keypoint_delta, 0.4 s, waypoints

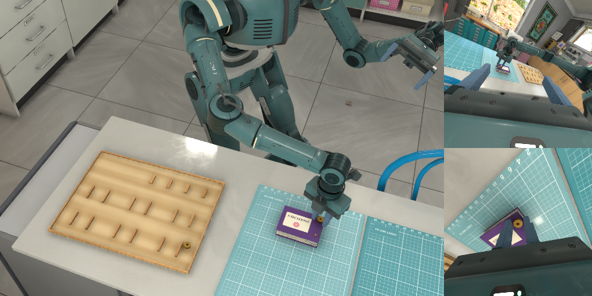R 272 1087 739, -1 100 1, 71 1 -70, 24. L 506 849 1069, -65 7 -75, -73 -32 60, 110. Base. Camera 1136, 0 74 67, 100 0 0

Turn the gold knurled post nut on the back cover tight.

R500500500488501465513500536 L500500500
